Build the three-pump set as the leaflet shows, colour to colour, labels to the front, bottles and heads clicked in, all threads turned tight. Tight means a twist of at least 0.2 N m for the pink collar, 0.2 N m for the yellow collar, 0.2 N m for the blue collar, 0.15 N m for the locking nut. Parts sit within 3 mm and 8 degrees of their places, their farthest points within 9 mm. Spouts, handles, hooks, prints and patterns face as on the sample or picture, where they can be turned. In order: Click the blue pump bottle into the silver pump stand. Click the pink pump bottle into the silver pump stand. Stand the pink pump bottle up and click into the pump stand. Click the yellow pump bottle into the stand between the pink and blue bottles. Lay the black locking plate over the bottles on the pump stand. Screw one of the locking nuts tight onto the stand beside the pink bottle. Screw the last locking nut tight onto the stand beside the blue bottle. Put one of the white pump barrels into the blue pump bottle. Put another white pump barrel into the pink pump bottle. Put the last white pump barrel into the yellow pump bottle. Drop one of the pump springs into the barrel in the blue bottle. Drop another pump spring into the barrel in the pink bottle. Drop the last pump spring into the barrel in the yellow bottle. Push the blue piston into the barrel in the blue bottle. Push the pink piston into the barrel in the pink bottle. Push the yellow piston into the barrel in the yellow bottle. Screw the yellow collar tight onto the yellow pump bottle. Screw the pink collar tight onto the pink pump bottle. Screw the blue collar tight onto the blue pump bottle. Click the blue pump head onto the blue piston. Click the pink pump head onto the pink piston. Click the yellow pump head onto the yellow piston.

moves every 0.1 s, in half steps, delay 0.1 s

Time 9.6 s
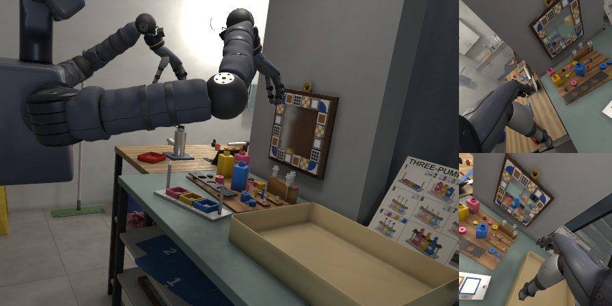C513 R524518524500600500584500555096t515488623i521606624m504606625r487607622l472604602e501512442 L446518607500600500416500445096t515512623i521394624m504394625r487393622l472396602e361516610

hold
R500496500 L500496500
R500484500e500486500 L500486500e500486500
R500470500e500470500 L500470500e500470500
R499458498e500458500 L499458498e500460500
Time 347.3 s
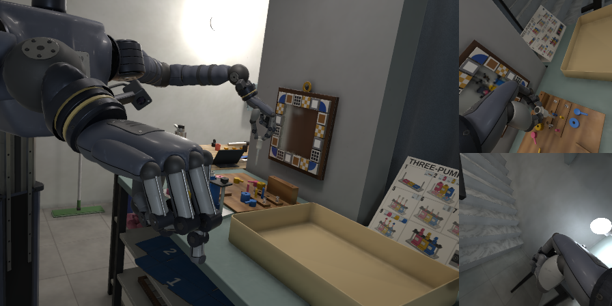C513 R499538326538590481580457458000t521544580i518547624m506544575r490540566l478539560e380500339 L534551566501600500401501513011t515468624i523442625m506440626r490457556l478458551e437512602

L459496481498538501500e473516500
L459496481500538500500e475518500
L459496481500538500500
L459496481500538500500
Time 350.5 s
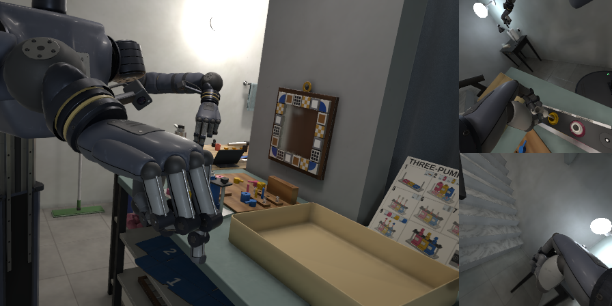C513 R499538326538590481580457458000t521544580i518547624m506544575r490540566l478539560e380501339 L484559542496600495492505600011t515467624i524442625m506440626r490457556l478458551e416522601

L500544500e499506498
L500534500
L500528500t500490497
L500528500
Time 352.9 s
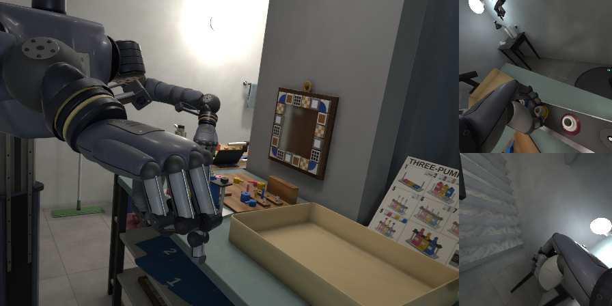C513 R499538326538590481580457458000t521544580i518547624m506544575r490540566l478539560e380501339 L484577543495600495492505600026t515474624i524433625m506432626r490459563l478460558e416524600

L499460498506500495500r500500502e493500499
L496460497509500491500l501500501
L497474499506500495500
Lr500501501
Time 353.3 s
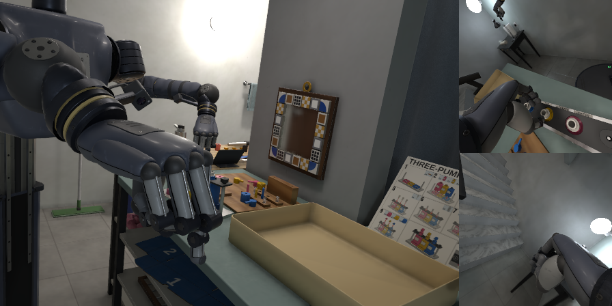C513 R499538326538590481580457458000t521544580i518547624m506544575r490540566l478539560e380501339 L484570542500600499492501600026t515474624i524433625m506432625r490459565l479461559e414523600

hold
hold
hold
hold
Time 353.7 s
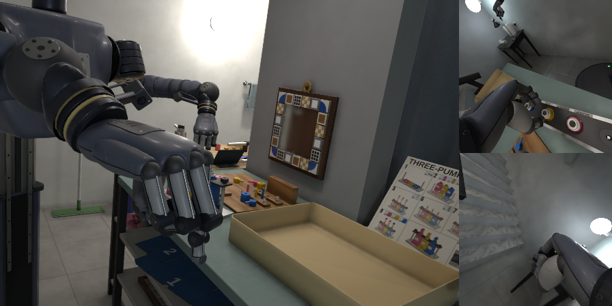C513 R499538326538590481580457458000t521544580i518547624m506544575r490540566l478539560e380501339 L484569543500600500492500600026t515474624i524433625m506432625r490460566l479461559e415523600

Lt500504501i499494501m500504498
Lt499515502i497482502m499516487
Lt500528501i495471501m499523469
Lt500532498i495471498m500518459
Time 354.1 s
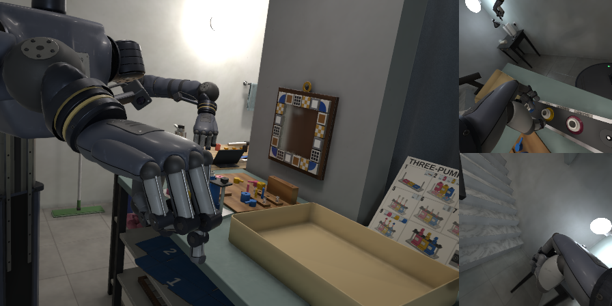C513 R499538326538590481580457458000t521544580i518547624m506544575r490540566l478539560e380501339 L484569543500600500492500600032t515479625i523425627m506439620r490460566l479461559e415523600

Lt501523497i494481496m501507467
Lm501502484
Lm501501494
Lm500500497
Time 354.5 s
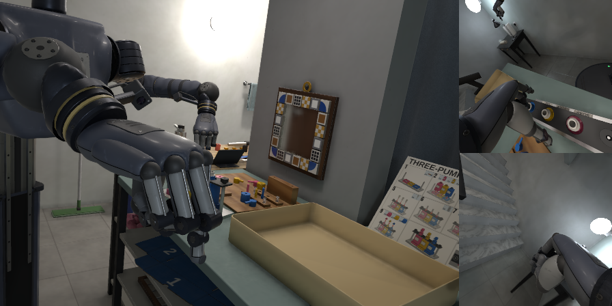C513 R499538326538590481580457458000t521544580i518547624m506544575r490540566l478539560e380501339 L484569543500600500492500600070t515511623i516395624m506457577r490460566l479461559e415523600

L500498500t500497501i500504501
L505492504t500489501i500512501m500499499
L515486510500498500500i500512501
L534498525500492500500t500488500i500513500
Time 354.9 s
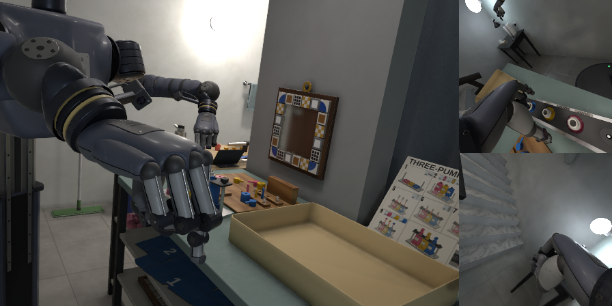C513 R499538326538590481580457458000t521544580i518547624m506544575r490540566l478539560e380501339 L485568543500600500492500600059t516504625i515404625m506457574r490460566l479461559e415523601

L553518540500484500500t500489500i500513500e523502501
L566530549500474500500t500488500i500512500e523506501
L573534552500468500500t500488500i500512500e525508500
L572538555502466499500t500489500i500512500
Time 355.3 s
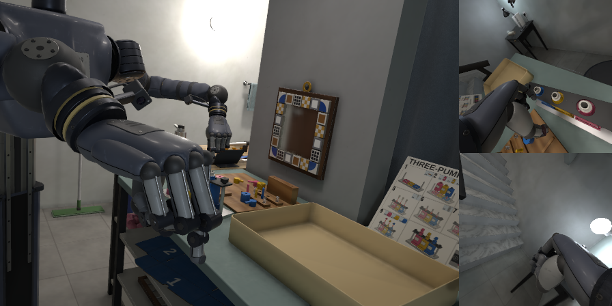C513 R499539326538590481580457458000t521544580i518547624m506544575r490540566l478539560e380501339 L496572552499600499477501597037t515490625i515420625m506456574r490460566l479461559e419523601

L571538553502464499500t500490500i500512500
L571536553502464499500t500491500i500505500
L573536554501464497500t500491500i500504500e536502499
L573536554501464497500t500498499i500505499m500500499e535506498
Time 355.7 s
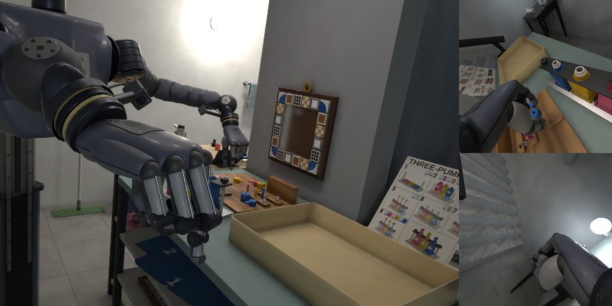C513 R499538326538590481580457458000t521544580i518547624m506544575r490540566l478539560e380501339 L512580564499600500453500588019t515478625i516431625m506456574r490460566l479461559e426523601

L573536554502464499500t500498500i500502500m500500499e541504497
L573536554500464500500t500498499i500502499
L571536553500466500500t500493499i500505499m500500499r500500498l500500499
L565536547502472499500t500499500i499500500m500500501r501500500l500501500
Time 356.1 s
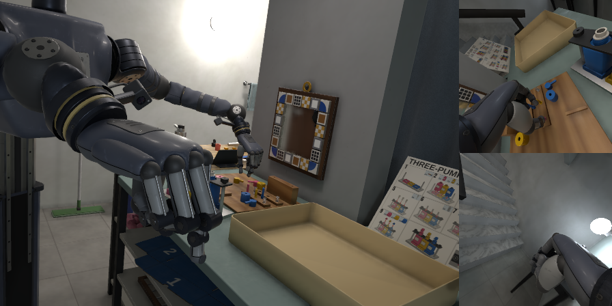C513 R499538326538590481580457458000t521544580i518547624m506544575r490540566l478539560e380501339 L526587574499600499433500574014t515475624i516434625m506457574r490460566l479461559e436524601

L557536540501480497500t500497500i500503500m500500499r500500499l500500499
L536534526501490497500t499502501i499497501m500500501r500500501l500500501
L515528512502496499500
L505516504
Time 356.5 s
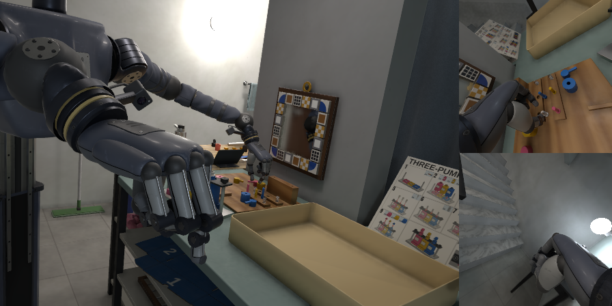C513 R499538326538590481580457458000t521544580i518547624m506544575r490540566l478539560e380501339 L538596583500600500423500563011t515472624i515435625m506457573r490460565l478461559e446522599

Li500499500
hold
hold
hold
L500512500e514478502
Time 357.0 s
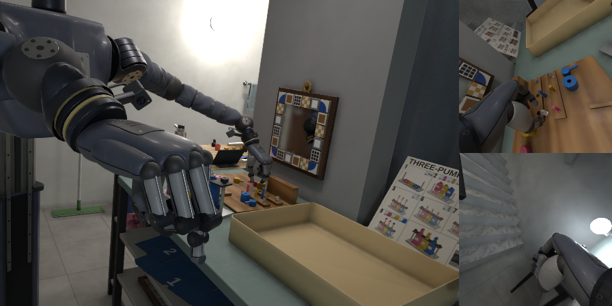C513 R499538326538590481580457458000t521544580i518547624m506544575r490540566l478539560e380501339 L539597583500600500422500563013t515473625i515434625m506457574r490460566l478461560e448523598

L498524501499500498500e535440502
L498528501e544432497
L500526500e541454492
L502516499e526480493
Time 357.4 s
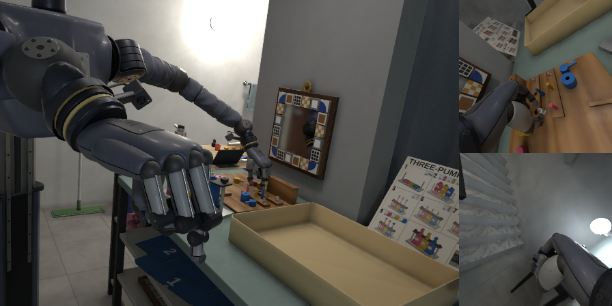C513 R499538326538590481580457458000t521544580i518547624m506544575r490540566l478539560e380501339 L539601583500600500422500563013t515473625i515434625m506457574r490460566l478461560e454513598

hold
hold
hold
hold
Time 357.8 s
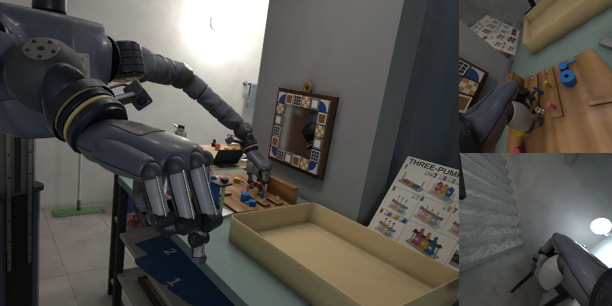C513 R499538326538590481580457458000t521544580i518547624m506544575r490540566l478539560e380501339 L539603583500600500422500563013t515473625i515434625m506457574r490460566l478461560e457510597

hold
L500500500t500494500i500505500
hold
Lt500494500i500505500
Lt500495500i500506500
